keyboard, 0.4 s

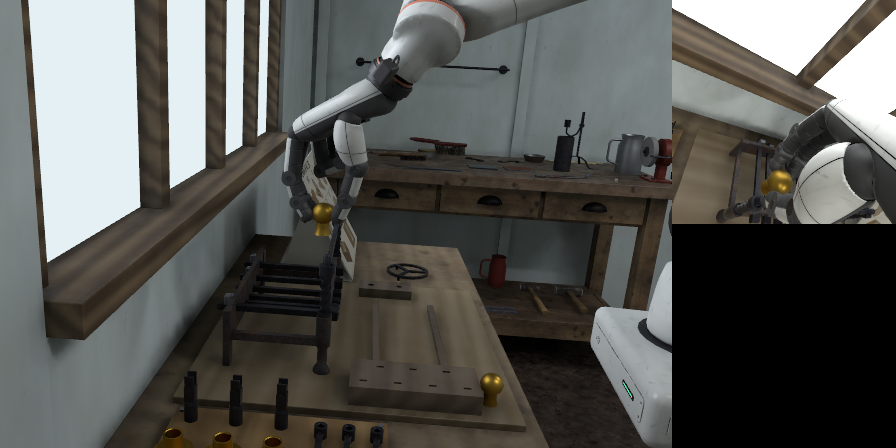R -6 203 850, 2 100 4, -90 0 44, 23, tips 21 44 176, 34 89 178, 8 89 178, -14 60 80, -31 59 73. Base. Camera 481, 1 26 97, 100 -5 0

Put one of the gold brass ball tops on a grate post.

> d8 f25 w9 x15
